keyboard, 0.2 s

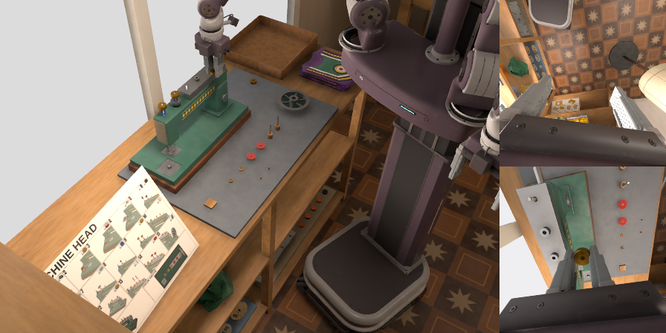R -115 936 1269, -1 100 1, 84 1 -54, 24. L 460 799 681, 0 100 0, 60 0 -80, 94. Base. Camera 1230, -1 73 68, 100 1 0

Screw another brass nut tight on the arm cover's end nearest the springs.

R> a33 r10 s19 x24
